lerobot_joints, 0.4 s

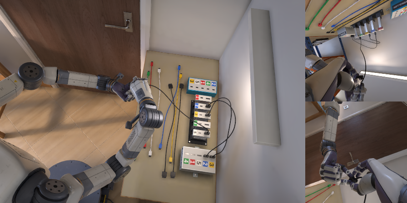R joints 34 14 13 108 58 -89 -61, 612 -229 1081, 63 17 -76, 29 85 43, 20, tips 15 30 125, 24 66 125, 6 64 125, -10 40 66, -21 39 60. L joints 74 -1 -112 50 51 56 -117, 616 -220 1059, 28 -57 77, 32 81 49, 0, tips 16 -38 124, 17 -55 126, 7 -45 63, -10 -43 56, -22 -42 51. Torso joints 703. Base. Camera 207 -480 2000, 37 17 -91, 50 -86 4
{"right_j1.pos": 34.4, "right_j2.pos": 13.6, "right_j3.pos": 13.0, "right_j4.pos": 107.8, "right_j5.pos": 58.3, "right_j6.pos": -88.9, "right_j7.pos": -61.1, "right_grip.pos": 21, "right_thumb_x.pos": 15.3, "right_thumb_y.pos": 30.0, "right_thumb_z.pos": 124.5, "right_index_x.pos": 23.6, "right_index_y.pos": 65.7, "right_index_z.pos": 125.1, "right_middle_x.pos": 6.3, "right_middle_y.pos": 64.4, "right_middle_z.pos": 125.1, "right_ring_x.pos": -10.1, "right_ring_y.pos": 40.3, "right_ring_z.pos": 65.8, "right_little_x.pos": -21.1, "right_little_y.pos": 39.3, "right_little_z.pos": 59.7, "left_j1.pos": 74.5, "left_j2.pos": -1.5, "left_j3.pos": -111.5, "left_j4.pos": 49.5, "left_j5.pos": 51.1, "left_j6.pos": 55.9, "left_j7.pos": -116.6, "left_grip.pos": 0, "left_thumb_x.pos": 16.0, "left_thumb_y.pos": -37.8, "left_thumb_z.pos": 124.0, "left_index_x.pos": 16.7, "left_index_y.pos": -55.3, "left_index_z.pos": 126.1, "left_middle_x.pos": 6.5, "left_middle_y.pos": -44.9, "left_middle_z.pos": 63.0, "left_ring_x.pos": -10.1, "left_ring_y.pos": -42.8, "left_ring_z.pos": 55.5, "left_little_x.pos": -21.9, "left_little_y.pos": -42.2, "left_little_z.pos": 50.9, "t1.pos": 703.2, "forward.pos": 0.0, "left.pos": 0.0, "turn_left.pos": 0.0}

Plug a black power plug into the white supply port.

{"right_j1.pos": 34.4, "right_j2.pos": 13.6, "right_j3.pos": 13.0, "right_j4.pos": 107.7, "right_j5.pos": 58.3, "right_j6.pos": -88.8, "right_j7.pos": -61.2, "right_grip.pos": 11, "right_thumb_x.pos": 15.2, "right_thumb_y.pos": 34.7, "right_thumb_z.pos": 124.9, "right_index_x.pos": 23.6, "right_index_y.pos": 62.7, "right_index_z.pos": 125.1, "right_middle_x.pos": 6.3, "right_middle_y.pos": 60.0, "right_middle_z.pos": 125.6, "right_ring_x.pos": -10.1, "right_ring_y.pos": 40.3, "right_ring_z.pos": 66.4, "right_little_x.pos": -21.3, "right_little_y.pos": 39.1, "right_little_z.pos": 60.2, "left_j1.pos": 74.5, "left_j2.pos": -1.4, "left_j3.pos": -111.5, "left_j4.pos": 49.6, "left_j5.pos": 51.1, "left_j6.pos": 55.9, "left_j7.pos": -116.6, "left_grip.pos": 0, "left_thumb_x.pos": 20.4, "left_thumb_y.pos": -63.7, "left_thumb_z.pos": 112.9, "left_index_x.pos": 21.1, "left_index_y.pos": -28.6, "left_index_z.pos": 112.9, "left_middle_x.pos": 6.5, "left_middle_y.pos": -44.9, "left_middle_z.pos": 63.0, "left_ring_x.pos": -10.3, "left_ring_y.pos": -43.0, "left_ring_z.pos": 55.2, "left_little_x.pos": -21.5, "left_little_y.pos": -42.1, "left_little_z.pos": 50.9, "t1.pos": 703.2, "forward.pos": 0.0, "left.pos": 0.1, "turn_left.pos": 0.0}
